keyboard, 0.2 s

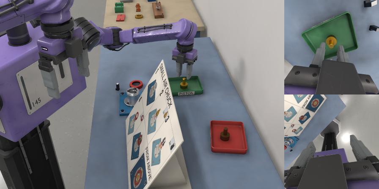R -192 414 663, 0 100 0, -53 0 -85, 94. L 143 764 1239, -1 100 0, -86 -1 50, 34. Base. Camera 835, -3 57 82, 100 5 0

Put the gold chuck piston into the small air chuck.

L> f11 s1
